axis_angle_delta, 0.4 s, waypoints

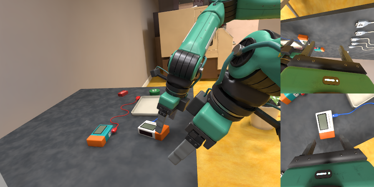R 677 -139 62, 31 -16 -94, -45 -89 0, 84. L 629 67 131, 51 -27 -82, 46 89 0, 84. Camera 649 375 367, 18 -92 -35, -98 -15 -12

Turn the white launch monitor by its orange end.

right position: 1.3 -0.6 -4.2; rotation: 0.85 -0.10 0.51 0.1
left position: 0.0 0.0 0.0; rotation: 0.99 0.13 -0.04 0.1
